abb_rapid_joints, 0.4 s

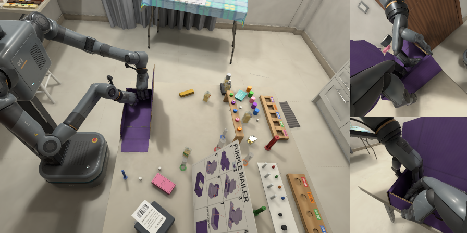R joints 26 26 -51 110 22 -68 71, 510 55 29, -16 42 -89, 99 8 -14, 27, tips 17 24 124, 25 67 124, 6 67 125, -14 59 120. L joints 34 33 -30 92 71 -75 -55, 590 100 28, 13 0 -99, -2 100 0, 33, tips 17 -22 124, 26 -72 125, 6 -71 125, -15 -70 121. Torso joints 653. Base. Camera 719 -745 941, 6 60 -80, 100 -2 6
T_ROB_R: MoveAbsJ [26.2,25.9,-51.3,109.9,21.9,-68.5,70.7], vmax, fine, tool0;
T_ROB_R: g_MoveTo 26.7;
T_ROB_R: Set_thumb [16.7,23.8,123.7];
T_ROB_R: Set_index [25.3,66.6,124.3];
T_ROB_R: Set_middle [5.6,67.4,124.7];
T_ROB_R: Set_ring [-13.7,59.1,119.9];
T_ROB_L: MoveAbsJ [34.0,33.2,-30.3,91.9,71.3,-74.9,-54.6], vmax, fine, tool0;
T_ROB_L: g_MoveTo 32.9;
T_ROB_L: Set_thumb [16.9,-22.2,123.7];
T_ROB_L: Set_index [25.8,-71.9,125.3];
T_ROB_L: Set_middle [5.6,-71.4,124.7];
T_ROB_L: Set_ring [-14.7,-70.1,120.9];
Set_torso [653.5];
Set_base [0.0,0.0,0.0];

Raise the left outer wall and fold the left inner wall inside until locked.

T_ROB_R: MoveAbsJ [26.1,25.8,-51.4,109.5,22.0,-68.2,70.7], vmax, fine, tool0;
T_ROB_R: g_MoveTo 25.9;
T_ROB_R: Set_thumb [16.9,25.5,124.0];
T_ROB_R: Set_index [25.2,66.9,124.4];
T_ROB_R: Set_middle [5.6,67.5,124.7];
T_ROB_R: Set_ring [-13.8,61.8,121.3];
T_ROB_L: MoveAbsJ [31.5,33.5,-25.4,90.5,78.4,-74.1,-61.2], vmax, fine, tool0;
T_ROB_L: g_MoveTo 25.2;
T_ROB_L: Set_thumb [17.0,-31.9,123.7];
T_ROB_L: Set_index [26.0,-72.8,125.0];
T_ROB_L: Set_middle [5.6,-71.4,123.7];
T_ROB_L: Set_ring [-14.5,-69.6,121.3];
